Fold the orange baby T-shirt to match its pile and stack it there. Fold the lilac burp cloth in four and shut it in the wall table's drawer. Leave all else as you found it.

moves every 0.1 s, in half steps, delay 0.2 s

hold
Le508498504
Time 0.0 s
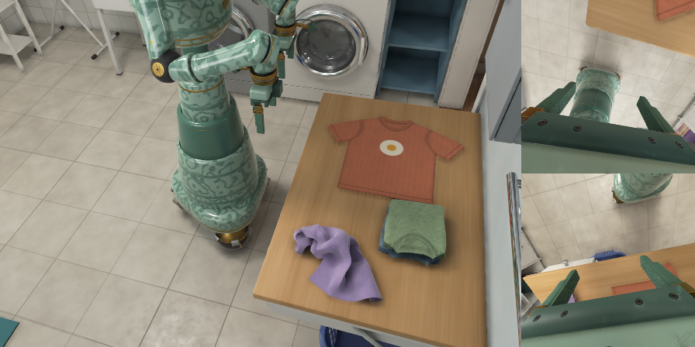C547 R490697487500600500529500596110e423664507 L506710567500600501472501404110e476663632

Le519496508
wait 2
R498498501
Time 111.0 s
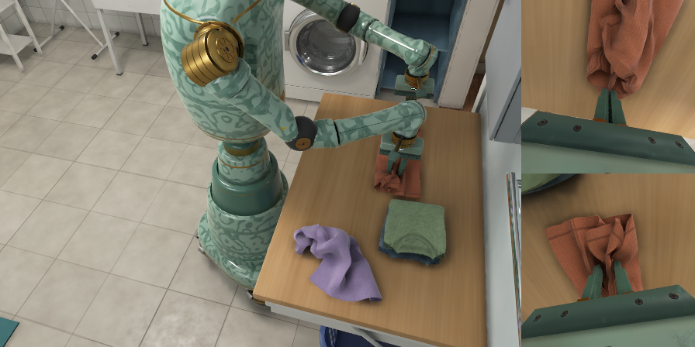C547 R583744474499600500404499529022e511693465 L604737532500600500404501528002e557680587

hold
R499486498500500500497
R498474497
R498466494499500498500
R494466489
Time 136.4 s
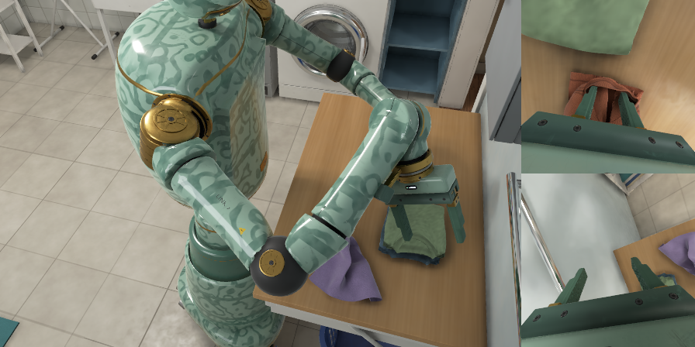C547 R562661358533585458424550541080e495648340 L581741460500600500404500528040e543680521

L502500499499500498508
hold
L500500500500500500508
hold
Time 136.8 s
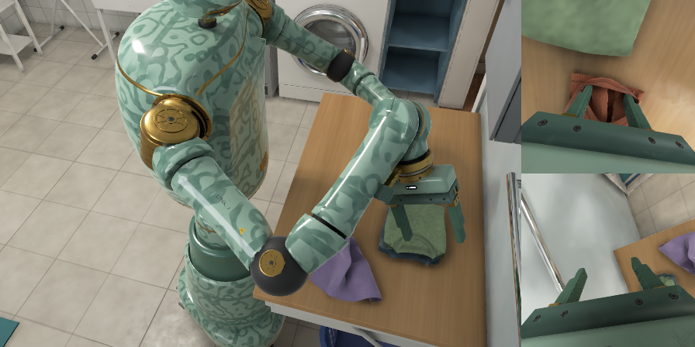C547 R562661358533585458424550541080e495648340 L581741460500600500404500528056e543680521

L500498497500500500508
hold
L502500499500500500508
hold
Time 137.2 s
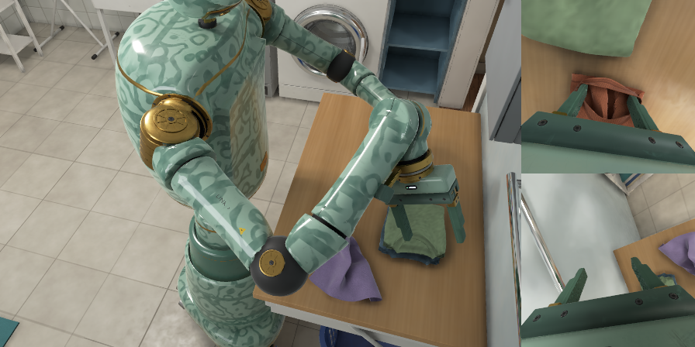C547 R562661358533585458424550541080e495648340 L581741459500600500404500528072e543680520

hold
L499498498
hold
hold
hold
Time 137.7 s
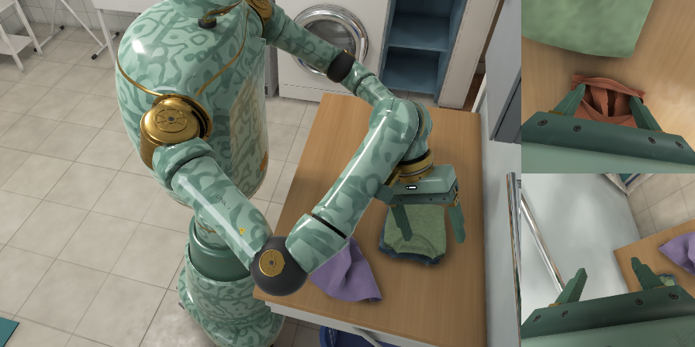C547 R562661358533585458424550541080e495648340 L581741459500600500404500528079e543680520

L500486500
L500472500
L501464502
L501462502502500499497
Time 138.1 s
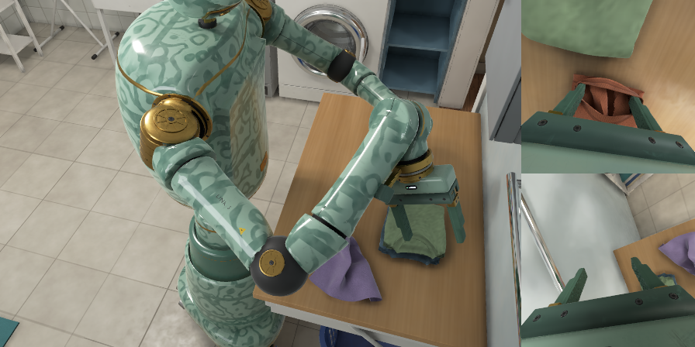C547 R562661358533585458424550541080e495648340 L581739459500600500404500528079e544679520

L498462501
L499462506
L503460518
L508460529
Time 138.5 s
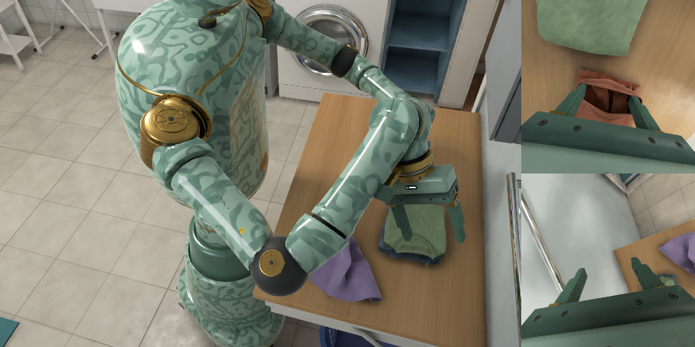C547 R562661358533585458424550541080e495648340 L581731459500600500404500528076e546676522

L512464544
L513470553
L513480556
L512490551
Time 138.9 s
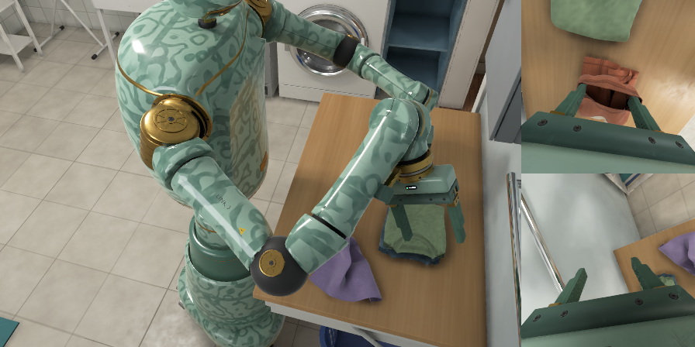C547 R562661358533585458424550541080e495648340 L584723468500600500404500528076e547672530

L511498547
L512500544500498500497
L509500541
L509500538500500500500
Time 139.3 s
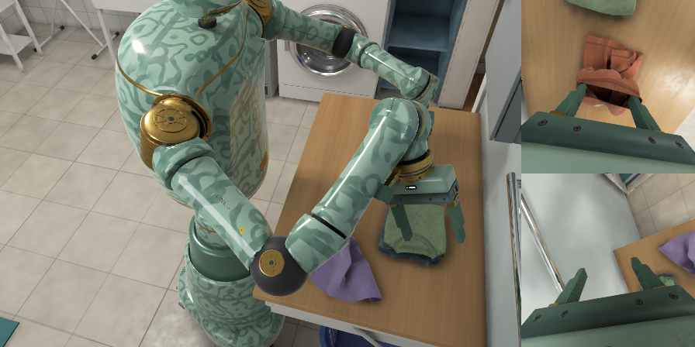C547 R562661358533585458424550541080e495648340 L586722478500600500404500528073e546671537

L509498534
L508498529
L503500518
L501500507500500500503
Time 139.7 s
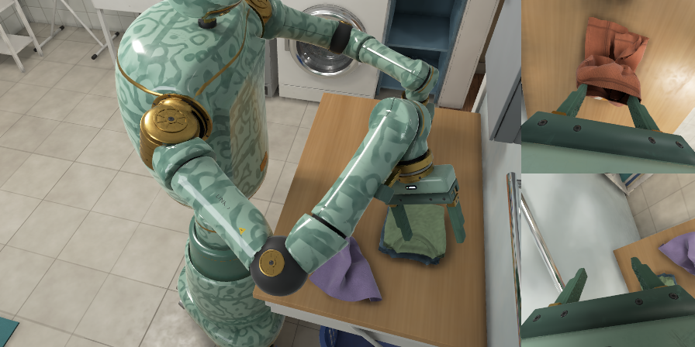C547 R562661358533585458424550541080e495648340 L588722485500600500404500528073e544670542

L498500501500500500503
L499498498500500500503
L500500500500500500503
L500500500500500500503
hold
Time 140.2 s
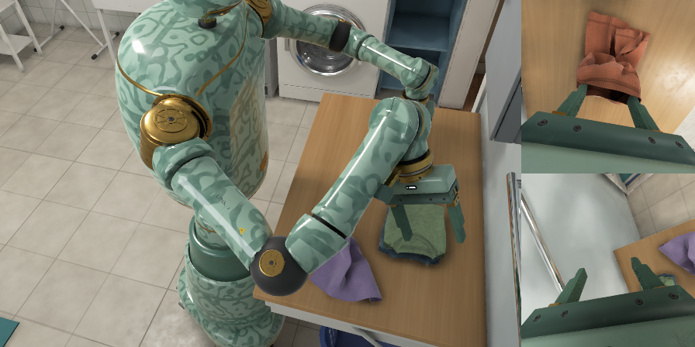C547 R562661358533585458424550541080e495648340 L588722486500600500404500528074e544670543

L497498500500500500497
hold
hold
hold
